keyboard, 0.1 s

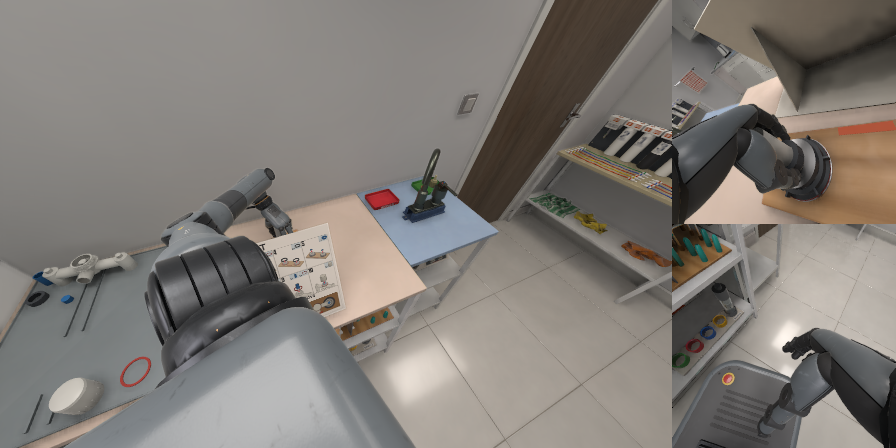R 153 985 -50, -52 85 9, 78 43 46, 96, tips 17 -13 122, 29 106 123, 6 107 125, -18 107 121. L -213 659 568, 0 100 0, -86 0 50, 42, tips 17 -16 123, 26 -74 124, 6 -75 124, -13 -40 65. Base. Head 54 46. Camera 1563, 0 72 70, 100 0 0

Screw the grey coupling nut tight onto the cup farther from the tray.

L> a1 e10 x16 thumb -2 7 4 index 1 -4 1 middle 0 -4 0 ring 0 0 -1
